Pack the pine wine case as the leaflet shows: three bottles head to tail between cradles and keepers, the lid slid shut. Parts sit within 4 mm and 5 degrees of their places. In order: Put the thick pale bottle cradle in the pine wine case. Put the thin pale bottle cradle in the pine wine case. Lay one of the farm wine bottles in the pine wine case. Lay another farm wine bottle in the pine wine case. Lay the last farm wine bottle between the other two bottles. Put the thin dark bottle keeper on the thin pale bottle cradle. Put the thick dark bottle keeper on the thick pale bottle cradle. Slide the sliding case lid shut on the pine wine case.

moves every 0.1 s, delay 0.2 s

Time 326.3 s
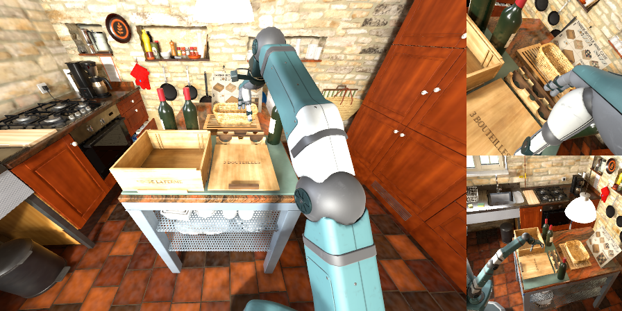C538 R511555393500600500476500597096t515488623i521606624m504606625e540551293 E521538

hold
R500499500
R500495500e500495500
R500490500e500488499
R501485500e500483499
R501481500e500481500
R500477500e499482503
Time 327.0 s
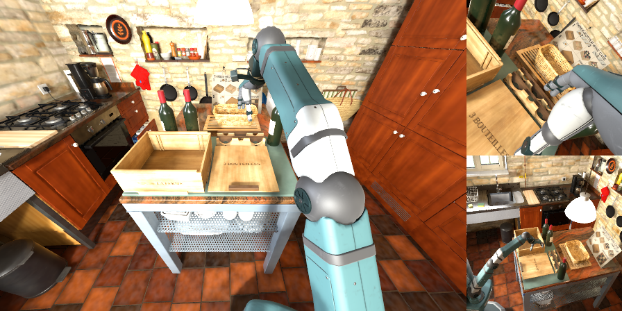C538 R511555393500600500476500597096t515488623i521606624m504606625e540551293 E521538

R500473500e498486508
R500474500e498485507
R500478500e500481502
R500480500e500479500
R500480500e500478499
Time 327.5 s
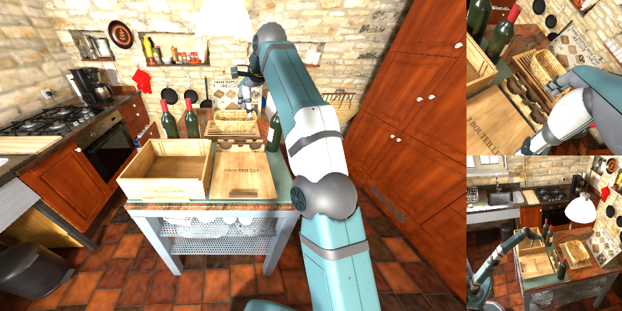C538 R511554393500600500476500597096t515488623i521606624m504606625e540553296 E521538

R500479500e500479500
R500480500e500478499
R500480500e500478499
R501479500e500480501
R501479500e500479500
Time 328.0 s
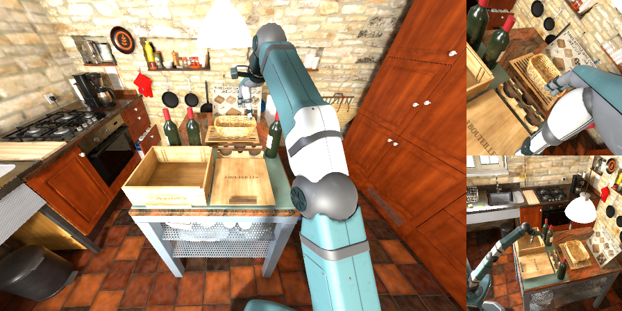C538 R511554393500600500476500597096t515488623i521606624m504606625e540553295 E521538

R500480500e500479499
R500479500e500480500
R500479500e500480500
R500480500e500479499
R500479500e500480500
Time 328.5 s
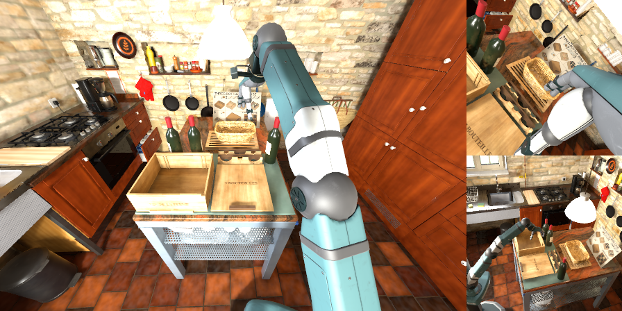C538 R511554393500600500476500597096t515488623i521606624m504606625e540553296 E521538

R500479500e500479500
R500480500e500478499
R500480500e501478498
R501480500e501477498
R501483500e501475494
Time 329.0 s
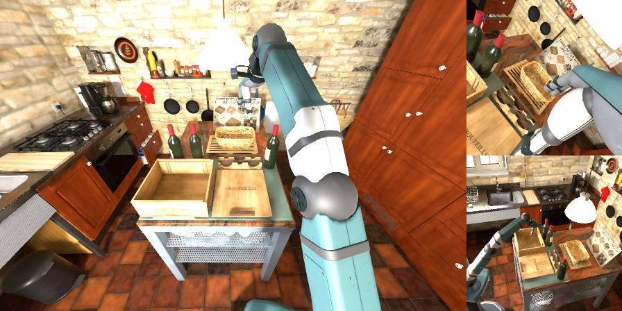C538 R511554393500600500476500597096t515488623i521606624m504606625e540553295 E521538

R500487500e502476493
R500491499e501485496
Re500495499
R500499500
hold
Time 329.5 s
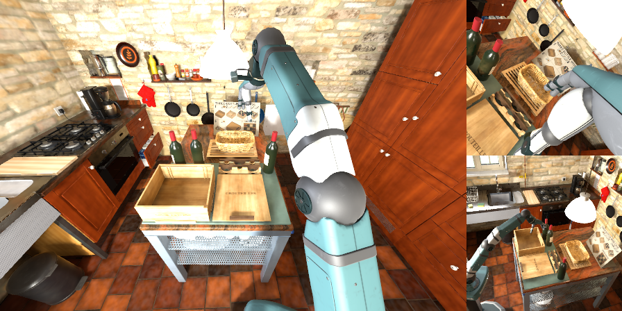C538 R511556393500600500476500597096t515488623i521606624m504606625e540551293 E521538

hold
hold
E508502
E530510
E563520
E596531
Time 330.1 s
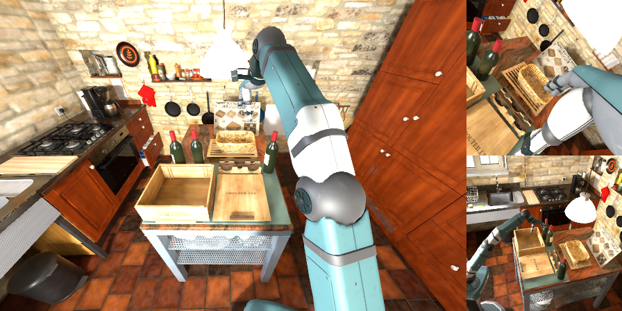C538 R514555393500600500478500598096t515488623i521606624m504606625e541551293 E522538

E621539
E633543
E630541
E611535
E580526
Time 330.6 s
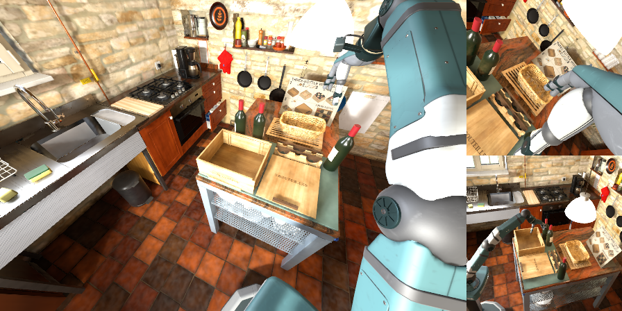C549 R599552363500600500534500594096t515488623i521606624m504606625e569548264 E555549

hold
hold
hold
hold
hold
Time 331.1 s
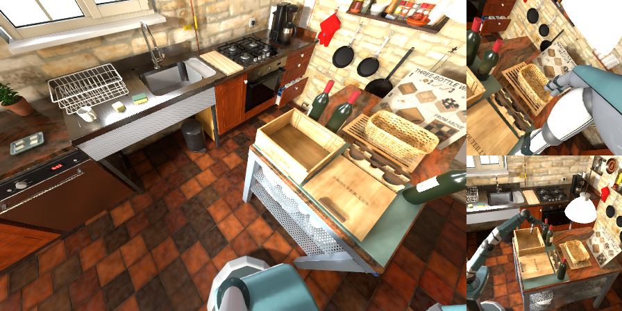C555 R638550324500600500564500577096t515488623i521606624m504606625e575546241 E575555

hold
hold
B501500497
B505500487
B510500470
R504501499 B516499454
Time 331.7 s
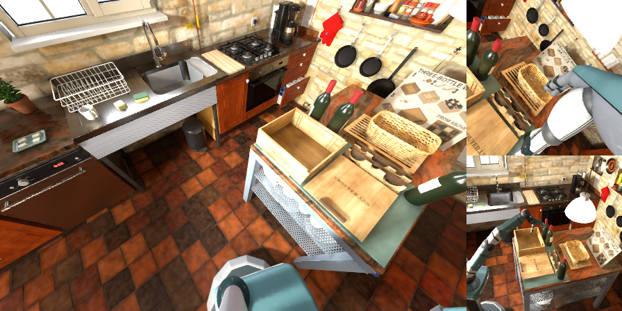C555 R638550324500600500564500577096t515488623i521606624m504606625e576546241 E575555

B520499442
R502500499 B522499437
B522499435
B521499438
B518499447
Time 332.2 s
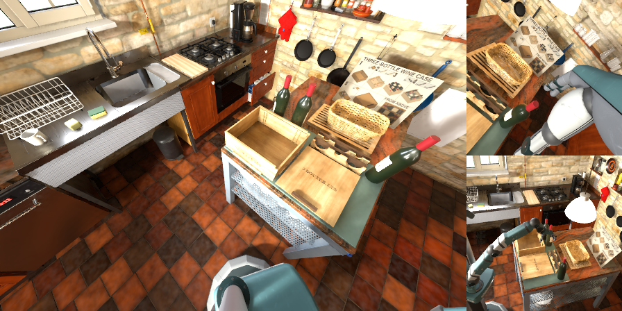C555 R639550323500600500564500577096t515488623i521606624m504606625e575546241 E575555

B514499461
B508500479
R497499500
R497499501
hold
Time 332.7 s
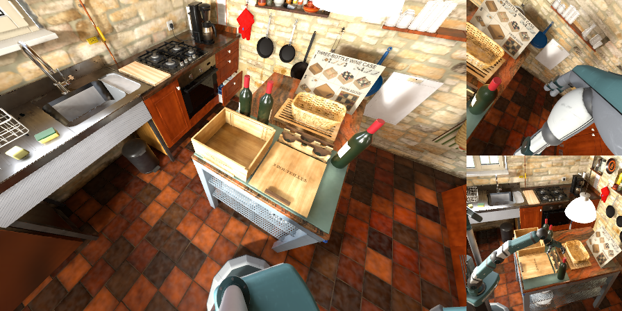C555 R638550324500600500564500577096t515488623i521606624m504606625e575546241 E575555

hold
hold
hold
R497506504501500500500t500504501i500496501m500495500
R495514509502499500500t500512501i500488501m500488500
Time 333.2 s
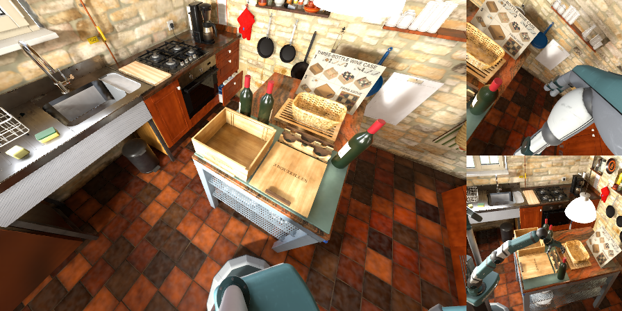C555 R638550324500600500564500577096t515488623i521606624m504606625e575546241 E575555

R490522514503498499500t500511501i500487501m500488500
R486530520504498499500t500513500i500488500m500488500
R484537524505498499500t500511500i500489500m500488500
R483541527506498498500t500512500i500489500m500488500
R482542528506497498500t500513500i500489500m500488500
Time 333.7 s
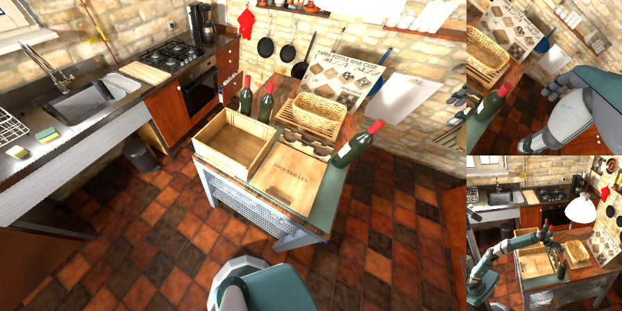C555 R633564333501600506562495579070t515504624i521589626m504590625e568540236 E575555

R482542527506498499500t500512500i500489500m500488500
R482543527506498499500t500510500i500488500m500488500
R481543528507498499500t500509500i500487500m500488500
R482542528507498500500t500509500i500492500m500489500
R482542528506498500500t500510500i500494500m500495500
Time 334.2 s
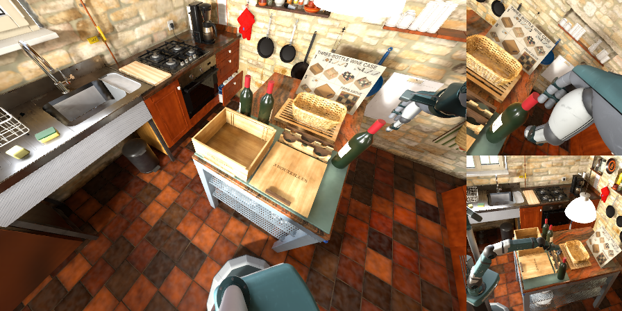C555 R623588348502598517558484580036t515520624i521571626m504571625e564539237 E575555

R482543528506497500500t500503500i500496500m500496500
R482543528506498500500t500504500
R482543527507498500500t500503499i500496499m500497499
R482543527507498500500t500502500i500500499m500499500
R482542527506498501500t500501500i500501500
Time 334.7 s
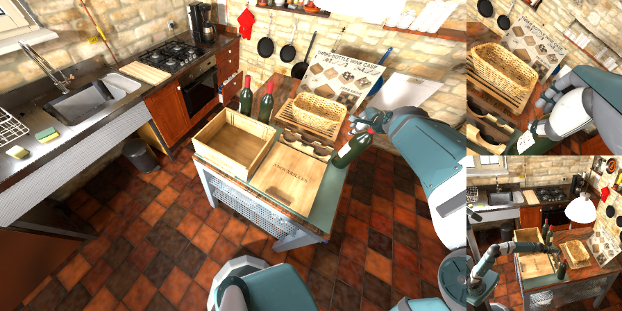C555 R614611364501596529554475580020t515529624i521563626m504564625e564545247 E575555

R483542525505498501500
R486541522504498501500
R488541519503499501500
R491540515502499501500
R493540510500499501500
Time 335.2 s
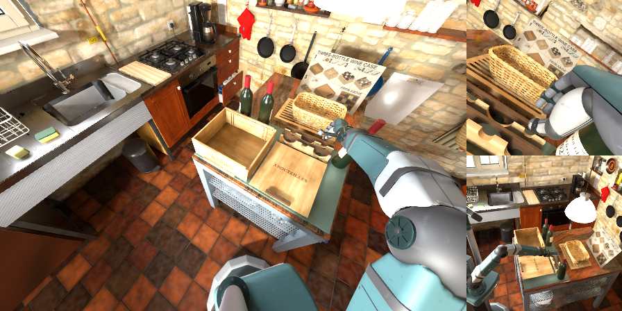C555 R605634377498593536552470580020t515530624i521564626m504564625e565556260 E575555

R495538507498500502500
R497535505497500502500
R499527502497500501500
R500519500498500501500
R500510500
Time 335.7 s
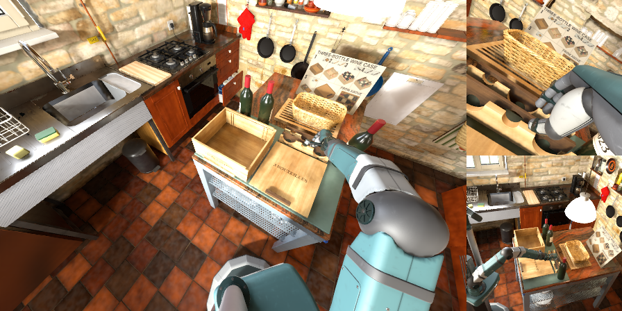C555 R603654381495594532552475581020t515530624i521564626m504564625e567567268 E575555

R500503500
hold
hold
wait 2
R501506500499500500500
R501511500
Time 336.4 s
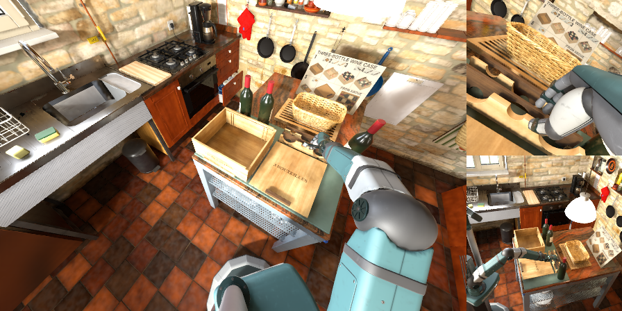C555 R603657381495595532553475581020t515530624i521564626m504564625e567568269 E575555

R501513500
R500512500
R500511499
R500508499
R500505500
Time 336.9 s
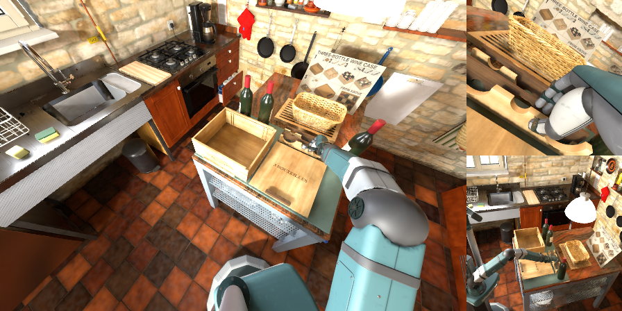C555 R603663381495595531553476582020t515530624i521564626m504564626e568572271 E575555

hold
hold
Rt500505500i500494500m500495500
hold
R500501499t500505500i500494500m500494500
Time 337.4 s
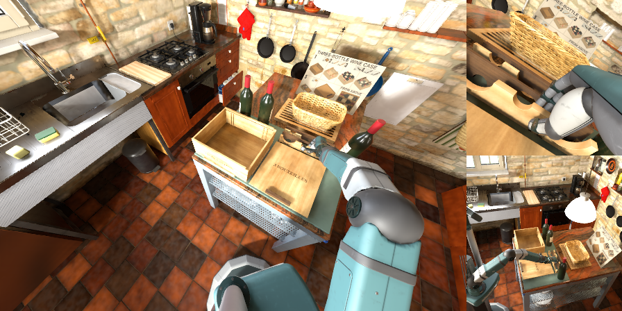C555 R603664381495595531553476582019t515530624i521564626m504564626e568572271 E575555

Rt500505500i500493500m500494500
Rt500501500i500498500m500499500
Rt500504499i500496499m500499499
Ri500497498
R499503500
